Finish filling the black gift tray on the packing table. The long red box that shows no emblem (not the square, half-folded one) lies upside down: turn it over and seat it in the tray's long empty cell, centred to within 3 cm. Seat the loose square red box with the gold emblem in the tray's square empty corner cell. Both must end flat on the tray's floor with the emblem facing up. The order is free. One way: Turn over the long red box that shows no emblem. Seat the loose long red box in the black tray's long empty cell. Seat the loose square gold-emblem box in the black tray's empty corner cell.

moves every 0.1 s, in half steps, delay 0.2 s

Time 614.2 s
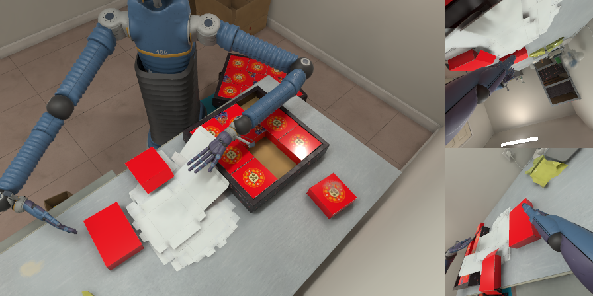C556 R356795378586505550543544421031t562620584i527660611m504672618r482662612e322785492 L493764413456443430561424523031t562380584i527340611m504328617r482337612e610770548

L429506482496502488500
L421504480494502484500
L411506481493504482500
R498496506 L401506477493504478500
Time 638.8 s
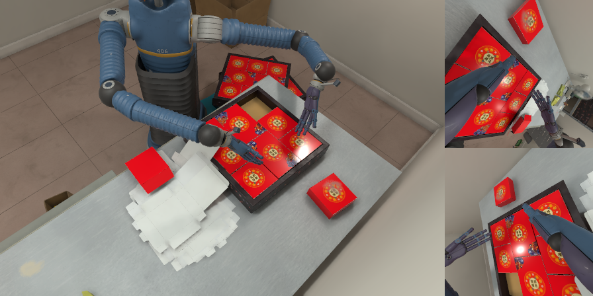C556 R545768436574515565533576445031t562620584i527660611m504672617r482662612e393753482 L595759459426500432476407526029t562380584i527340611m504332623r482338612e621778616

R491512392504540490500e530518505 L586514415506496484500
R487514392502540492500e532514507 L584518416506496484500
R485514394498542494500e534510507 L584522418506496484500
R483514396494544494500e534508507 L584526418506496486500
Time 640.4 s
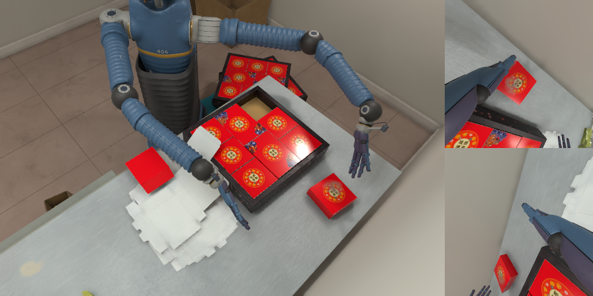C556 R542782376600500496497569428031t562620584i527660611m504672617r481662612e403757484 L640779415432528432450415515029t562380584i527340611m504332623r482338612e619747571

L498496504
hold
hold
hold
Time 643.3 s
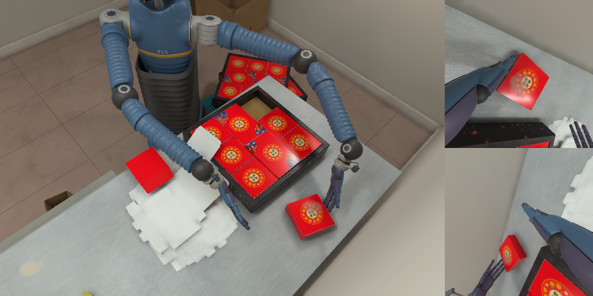C556 R542783376600500496497569428031t562620584i527660611m504672617r481662612e403757484 L609801389415529457455416532029t562380584i527340611m504332623r482338612e606749539

L498496502
L496496500
L484494494500504500500
L468494487500506500500
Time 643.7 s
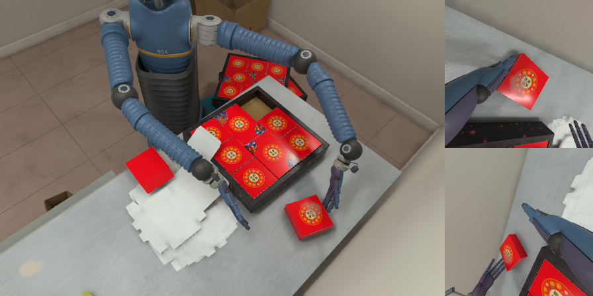C556 R542783376600501496497569428031t562620584i527660611m504672617r481662612e403757484 L608800389415529457455416532029t562380584i527340611m504332623r482338612e606749539

L453494477498510500500
L447494474498512500500
R496494506 L443496472500512500500
L443496472500512500500
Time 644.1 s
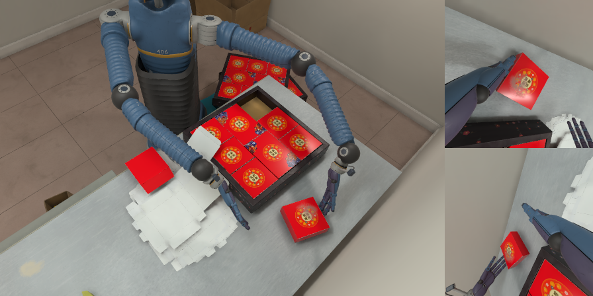C556 R542783376600501496497569428031t562620584i527660611m504672617r481662612e403757484 L601800385412529462457417535029t562380584i527340611m504332623r482338612e602750533

L441494470498514500500
L441494470498514500500
L441496468498512500500
R498494506 L443494470498512500500
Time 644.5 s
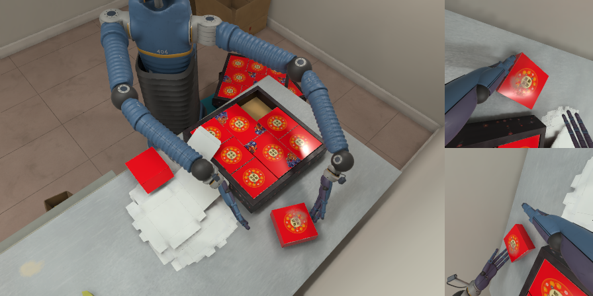C556 R542783376600500496497569428031t562620584i527660611m504672617r481662612e403757484 L589801378409529470461417539029t562380584i527340611m504332623r482338612e595751523

L449494471500512500500
L453494475500510500500
L459494479498508500500e453532449
L468496485498508500500e455534457
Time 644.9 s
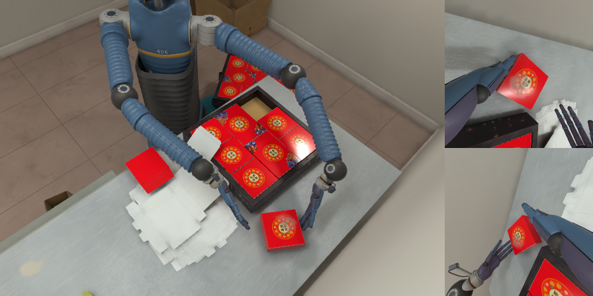C556 R542783376600500496497569428031t562620584i527660611m504672617r481662612e403757484 L578801371407528479465417543029t562380584i527340611m504332623r482338612e587753514

L476498489500506500500
L478494491500506500500
L492488496498504500500
L506486504496504504500
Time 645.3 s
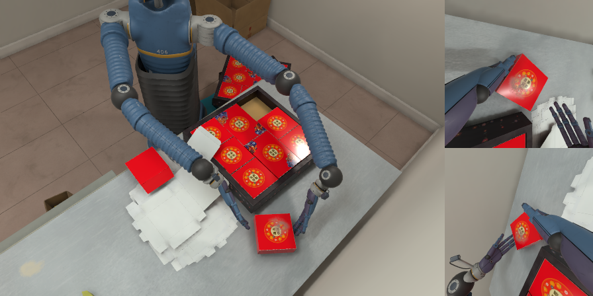C556 R542783376600501496497569428031t562620584i527660611m504672617r481662612e403757484 L572801368406528484467417545029t562380584i527340611m504332623r482338612e582756508

L518482513492506508500
L523480517488510512500
L523478519486510514500e469542473
L517480520486510514500e465546469
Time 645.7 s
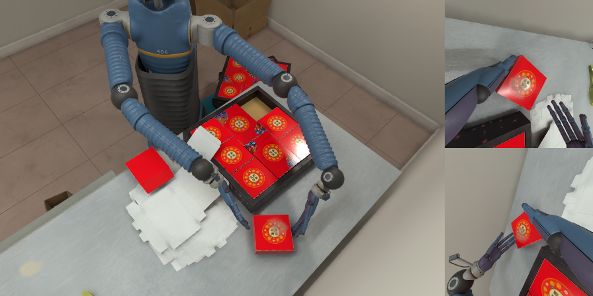C556 R542783376600501496497569428031t562620584i527660611m504672617r481662612e403757484 L574798368404524487473418550029t562380584i527340611m504332623r482338612e581758507

R496494504 L511486520490510512500
L504490516492508510500
hold
L496494510
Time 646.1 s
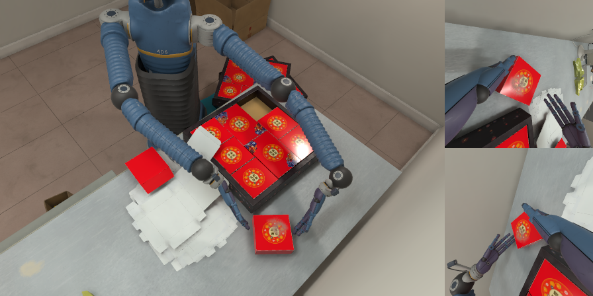C556 R542783376600501496497569428031t562620584i527660611m504672617r481662612e403757484 L578795371401514492484420558029t562380584i527340611m504332623r482338612e578763505

hold
R498494506 L496494508
hold
hold
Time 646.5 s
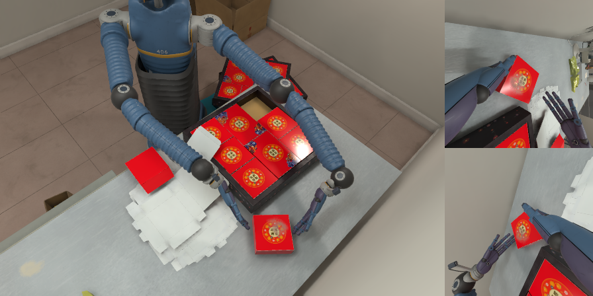C556 R542783376600501496497569428031t562620584i527660611m504672617r481662612e403757484 L579795372401512493486421559029t562380584i527340611m504332623r482338612e578764505

R498510504 L492494508
R502526502500498500500 L490494508500498500500
R504542502500496500500 L490494508500496500500
R506546504 L488494508500496500500
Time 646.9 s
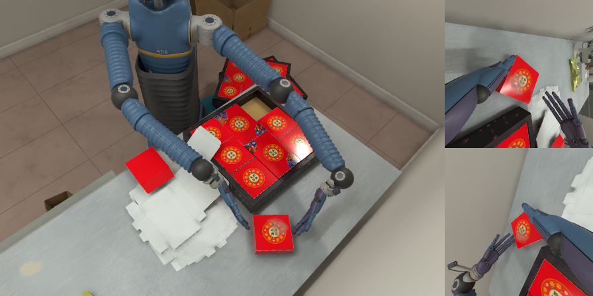C556 R542785376600501496497569428031t562620584i527660611m504672617r481662612e405760485 L578795372401512493486421559029t562380584i527340611m504332623r482338612e579764506

R508544506500498498500 L486494506
R514532506500498498500 L486494506500498500500
R516518506 L488494504
R514504508 L492494504
